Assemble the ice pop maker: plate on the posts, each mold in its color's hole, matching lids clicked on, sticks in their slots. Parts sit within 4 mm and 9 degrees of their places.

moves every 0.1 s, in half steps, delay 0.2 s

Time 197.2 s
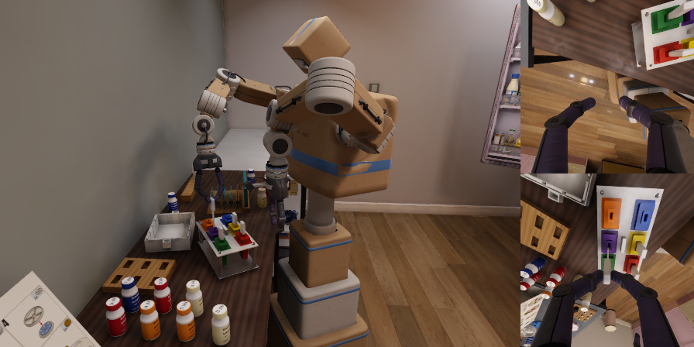C521 R460611502509598480590501543006t500488646i500510646e468528569 L509612461500600500476500597035t500526646i500475646e534515422

R501498509
R501498509
hold
hold
R502498503
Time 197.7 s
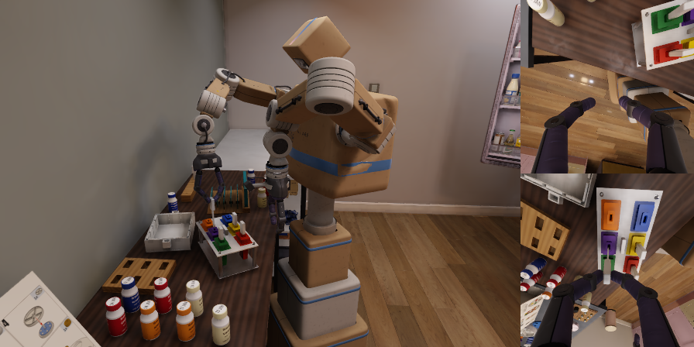C521 R459611503509598480590501543006t500488646i500510646e468527570 L509612462500600500476500597035t500526646i500475646e534515422

hold
R504504507500498500500
R506510508498498501500
R504514507498498501500
R503518505
R502532503
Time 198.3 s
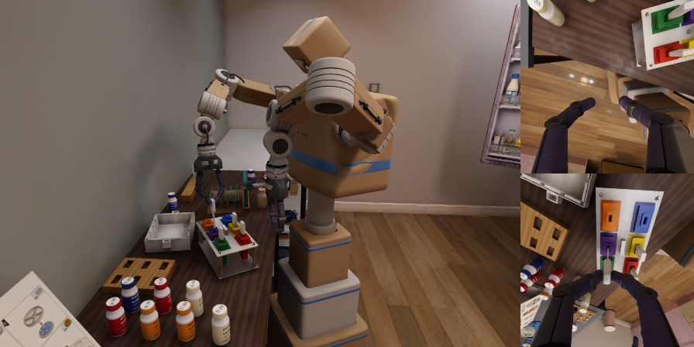C521 R460613503508597479590502544006t500488646i500510646e467528570 L509612461500600500476500597035t500526646i500475646e534515422

R502544503
R502550503
R502550503
R502540503e501522490
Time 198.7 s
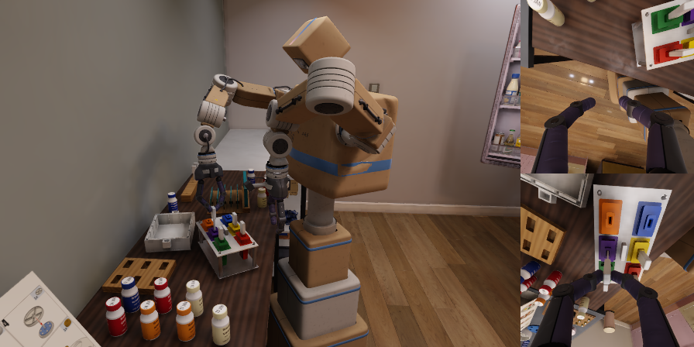C521 R460620503509597479589502545006t500488646i500510646e466533570 L509612461500600500476500597035t500526646i500475646e534515422

R502526503
R502514503
R502508503
hold
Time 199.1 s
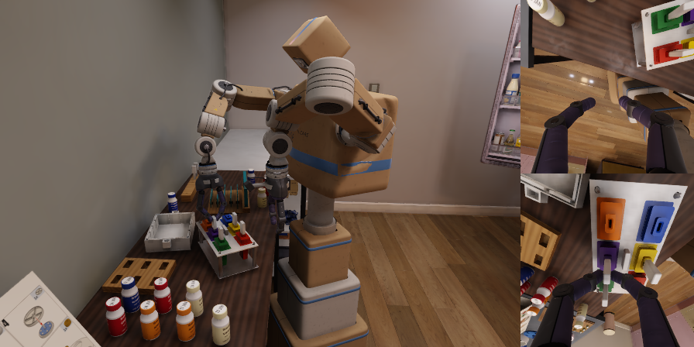C521 R460629503509597479589502545006t500488646i500510646e466537568 L509612461500600500476500597035t500526646i500475646e534515422

hold
Rt500509496i500485493
Rt500503499i500495498
R501496504t500499500i500501500
R501492504t500497500i500503500
R501472504500502500500t500495500i500505500
R501454509500504500500t500491500i500509500
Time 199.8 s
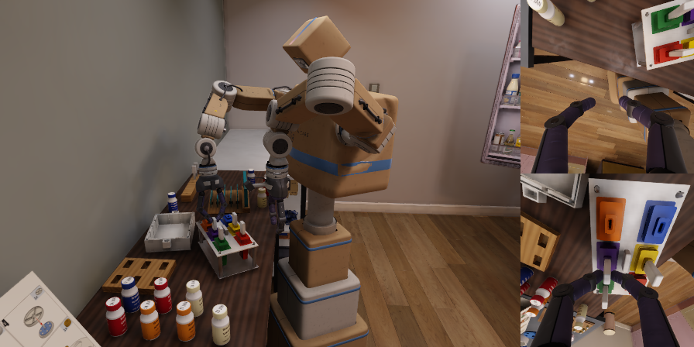C521 R460629503508597479589502545008t500487646i500512647e466538568 L509613461500600500476500597035t500526646i500475646e534515422

R498456526500510500500t500494500i500507500
R492470546500514500500
R485480571500522500500
R479488591500528500500
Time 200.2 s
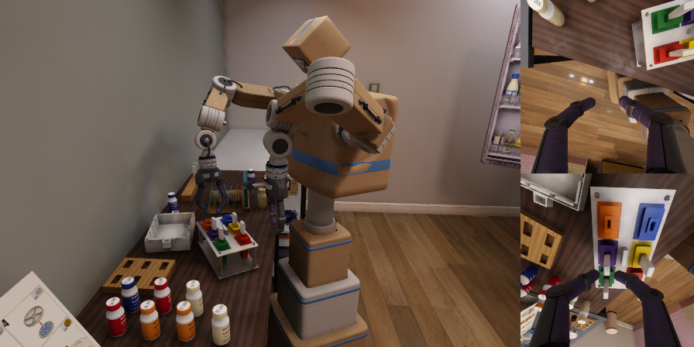C521 R459622505507597479591502541024t500479646i500519647e465534572 L509612461500600500476500597035t500526646i500475646e534515422

R477494602502532499500
R477496612502536499500
R477498612502536499500e489496602
R475500613502536499500e496498602
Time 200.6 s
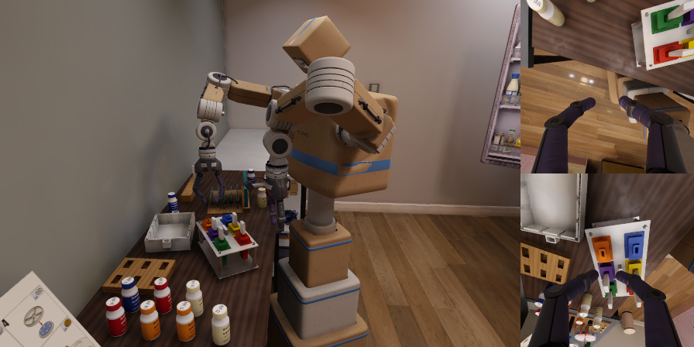C521 R455620523503597478597502523026t500479646i500520647e459531589 L509612462500600500476500597035t500526646i500475646e534515422

R473502614502536499500e503502601
R473502614500536500500e510506601
R474502616500536500500e518506599
R475500613502536499500
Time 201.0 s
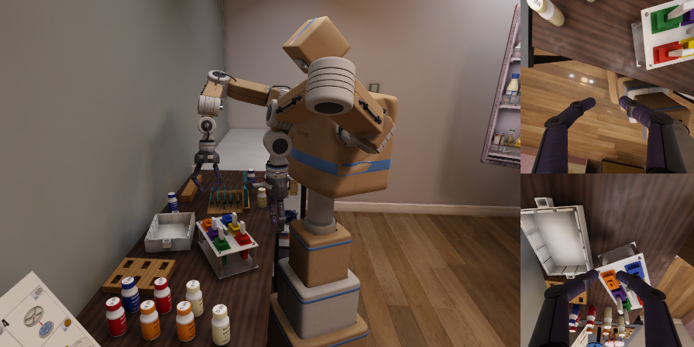C521 R449620546498597478600502496026t500479646i500521647e458531612 L509612462500600500476500597035t500526646i500475646e534515422

R476500611502536499500
R474500612502536499500
R476500611502536499500
R475500613502536499500
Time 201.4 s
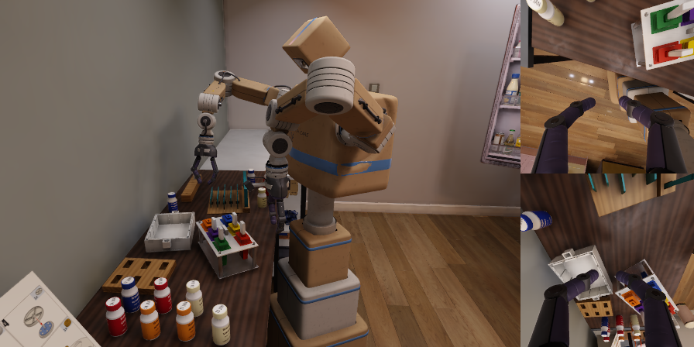C521 R442621570492597479595501470026t500479646i500521647e463533634 L509612462500600500476500597035t500526646i500475646e534515422

R474500609501536502500
R474500612501536502500e546512558
R475500613502536499500
R476500608502536499500
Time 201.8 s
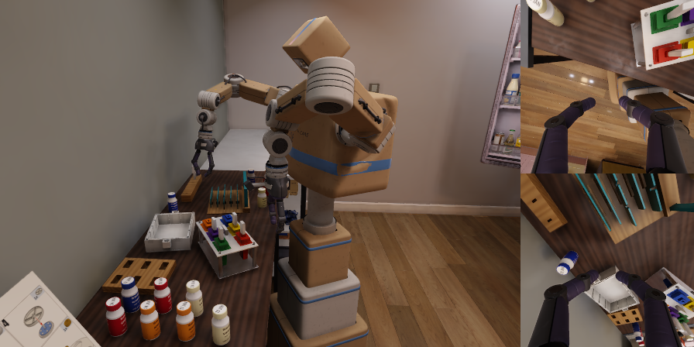C521 R436621594487597481584501446026t500479646i500521647e472537651 L509612462500600500476500597035t500526646i500475646e534515422

R474500609503538501500
R473500610501538502500
R474500609501536502500
R476498608503536501500
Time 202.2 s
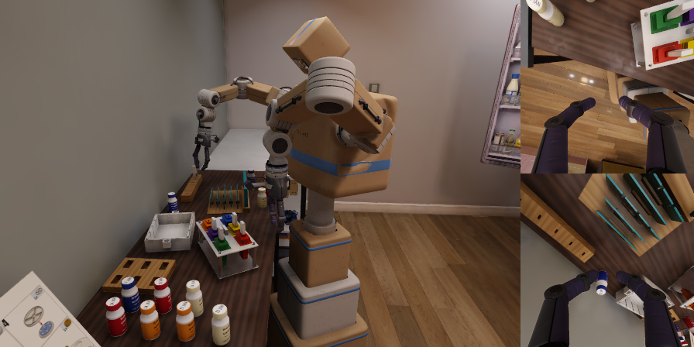C521 R430622618484598485566500425026t500479646i500521647e482541661 L509612462500600500476500597035t500526646i500475646e534515422

R474498609503536501500
R473500610503536501500
R473500610503536501500e495494496
R473500610501538502500
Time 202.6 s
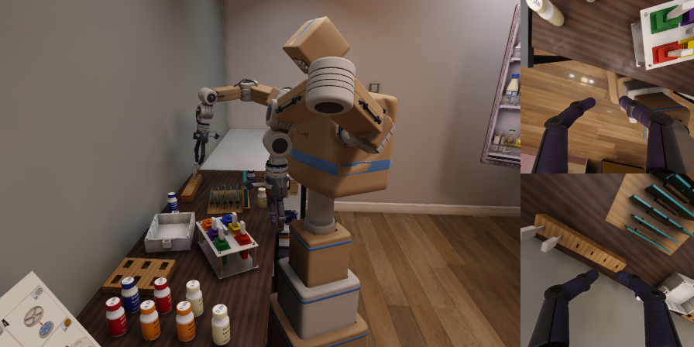C521 R424623642481598490544500410026t500479646i500521647e487544665 L509612462500600500476500597035t500526646i500475646e534515422

R471504607501536502500
R477514598503534501500
R479520579503530501500
R482528563504524502500e458526463
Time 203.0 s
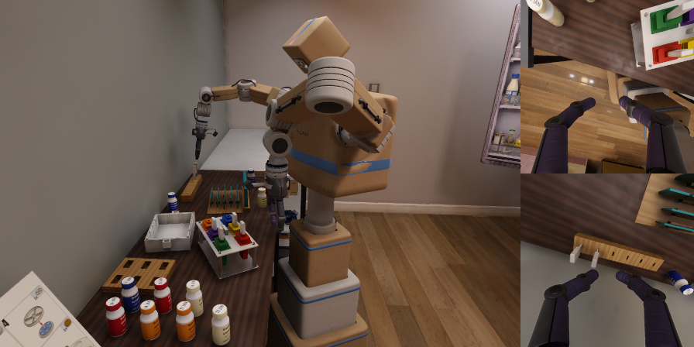C521 R418624666479598495519499402026t500479646i500521647e485544664 L509612462500600500476500597035t500526646i500475646e534515422

R489536537504518502500
R496538519501514502500
R499522506
R502506499
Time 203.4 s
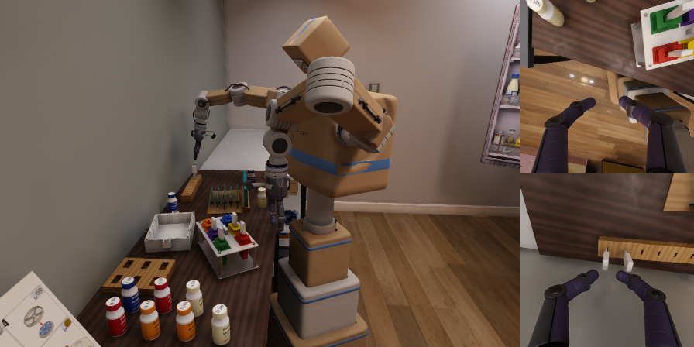C521 R414631680479598499501500400026t500479646i500521647e477548657 L509612462500600500476500597035t500526646i500475646e534515422

hold
hold
hold
hold
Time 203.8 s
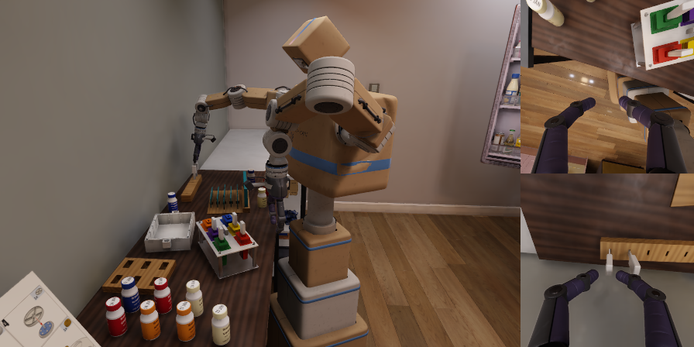C521 R413635681478598500498500400026t500479646i500521647e476550656 L509612462500600500476500597035t500526646i500475646e534515422

R505496497
R506494494
R506494494
R506494494
hold
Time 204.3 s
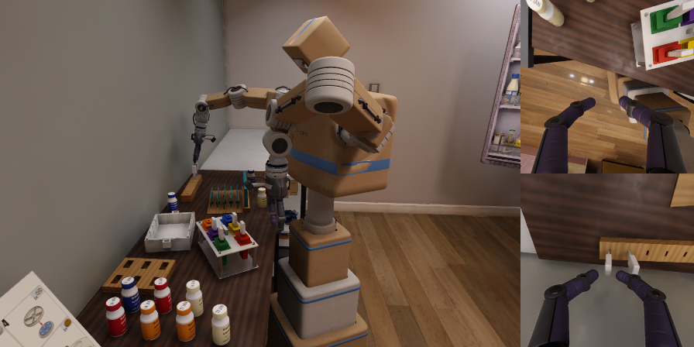C521 R414634680478598500498500400026t500479646i500521647e477550657 L509612462500600500476500597035t500526646i500475646e534515422

R503496498
Rt500503500i500497500
R502508499502502499500t500505500i500495500
R501522497503504501500i500495500
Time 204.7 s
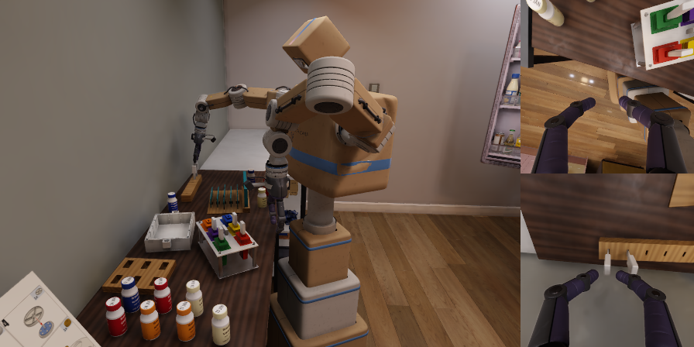C521 R414634680478598500498500400025t500479646i500520647e477550657 L509612462500600500476500597035t500526646i500475646e534515422

R502524496501504502500t500505500i500495500
R503516498t500505500i500495500
R503506498t500505500i500495500
R503500498t500505500i500495500
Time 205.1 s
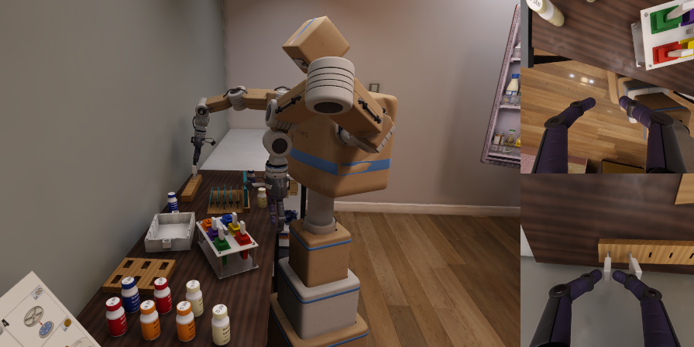C521 R413639680478598501495500400014t500485646i500515647e476552656 L509612462500600500476500597035t500526646i500475646e534515422

Rt500501499i500497499
R503494498t500506497i500490495
R503472498t500510495i500483492
R503440498t500513494i500482491
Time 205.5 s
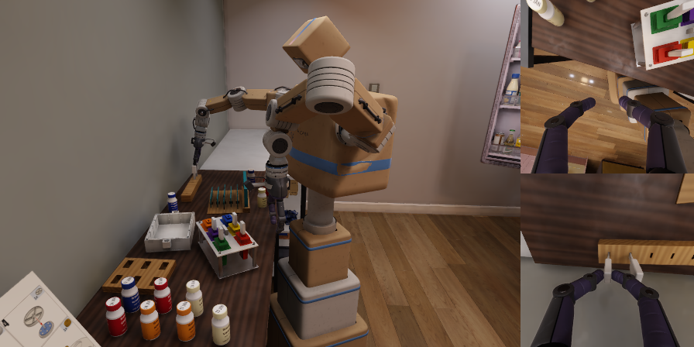C521 R413640680478598501495500400009t500488646i500512647e476553656 L509612462500600500476500597035t500526646i500475646e534515422

R507414496500492500500
R508400490500480500500
R512396478502470499500
R516398463502466499500
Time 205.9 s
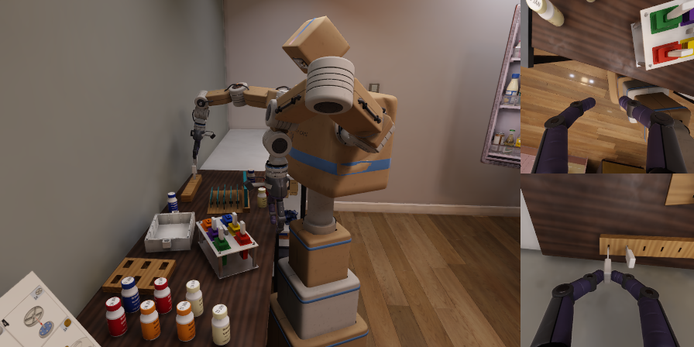C521 R413627680478597500500500400006t500489645i500511646e478548658 L509612462500600500476500597035t500526646i500475646e534515422

R523412441499464498500
R531426421499464498500
R537448408500464500500
R541470400500464500500
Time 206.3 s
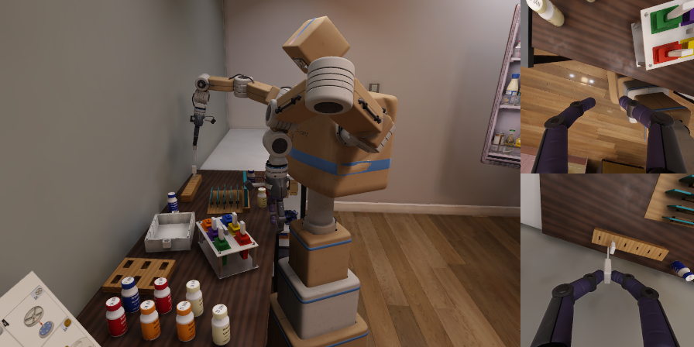C521 R416607671478597495524501403006t500489645i500511646e482539660 L509612462500600500476500597035t500526646i500475646e534515422

R544486393499462498500
R543494392499462498500
R543498392499464498500
R541500393499464498500e496486493
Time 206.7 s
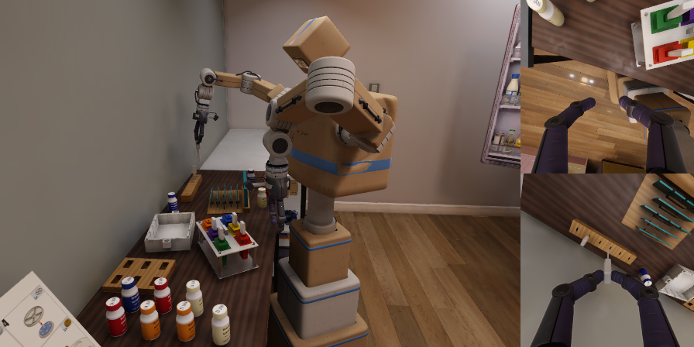C521 R424602650479597491548502413006t500489645i500511646e489536665 L509612462500600500476500597035t500526646i500475646e534515422

R542498394499462498500
R543498392499462498500
R541498393497464499500
R543498392496462498500
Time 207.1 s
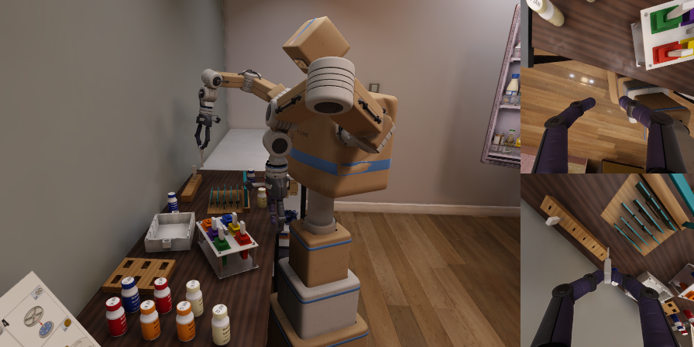C521 R432602628482598487570503428006t500489645i500511646e489534665 L509612462500600500476500597035t500526646i500475646e534515422

R542498390498462497500e467466465
R541500393499464498500e463462455
R542500390497462499500e459470450
R543500389497462499500e456478445
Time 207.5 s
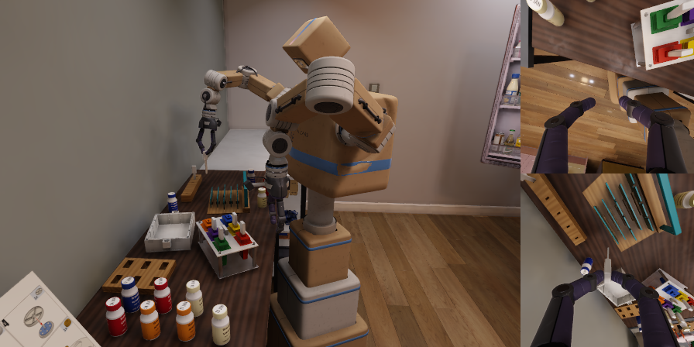C521 R440602606487598483586503449006t500489645i500511646e484529659 L509612462500600500476500597035t500526646i500475646e534515422

R542498390497462499500
R541498393499464498500
R543498392499464498500
R543500392497464499500
